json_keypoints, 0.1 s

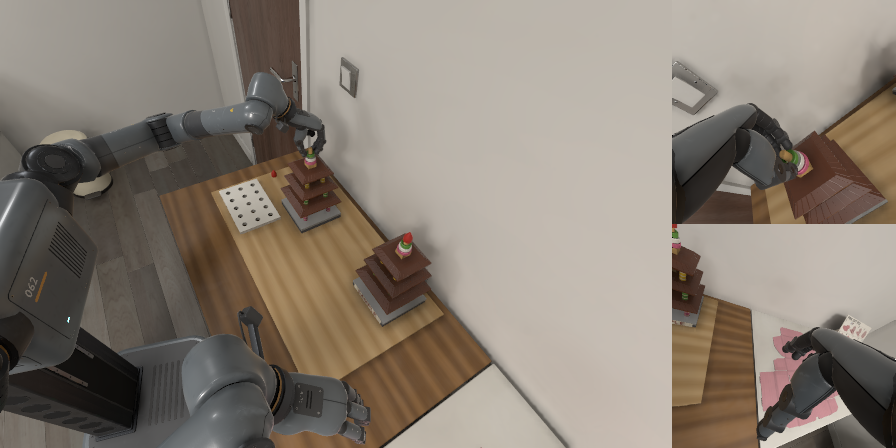R 561 -340 1095, 0 -1 -100, 96 -30 0, 96, tips 17 -13 122, 29 106 123, 6 107 125, -18 107 121. L 673 314 1065, 3 0 -100, -97 -26 -3, 17, tips 17 -27 124, 25 -62 124, 6 -58 124, -13 -42 58. Base. Camera 530 -440 1664, 19 61 -77, 97 -24 5
{"right": {"points": [560.6, -339.1, 1214.9, 505.4, -323.2, 1094.6, 616.2, -357.5, 1095.1], "thumb": [16.9, -12.7, 121.9], "index": [29.1, 106.0, 123.5], "middle": [5.6, 107.0, 124.6], "ring": [-18.0, 106.8, 121.1]}, "left": {"points": [669.8, 313.9, 1185.0, 655.5, 309.8, 1064.5, 690.9, 319.2, 1065.5], "thumb": [16.8, -27.0, 123.6], "index": [24.9, -62.2, 124.1], "middle": [5.6, -58.0, 124.4], "ring": [-13.5, -42.3, 57.9]}, "base": [0.0, 0.0, 0.000]}

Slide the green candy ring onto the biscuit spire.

{"right": {"points": [560.4, -339.2, 1214.9, 505.3, -323.2, 1094.6, 616.1, -357.6, 1095.2]}, "left": {"points": [669.9, 313.5, 1182.8, 662.8, 311.4, 1062.6, 683.7, 316.9, 1063.2], "thumb": [16.9, -32.8, 122.5], "index": [24.9, -59.4, 123.3], "middle": [5.6, -55.5, 123.1], "ring": [-13.3, -42.3, 58.7]}}
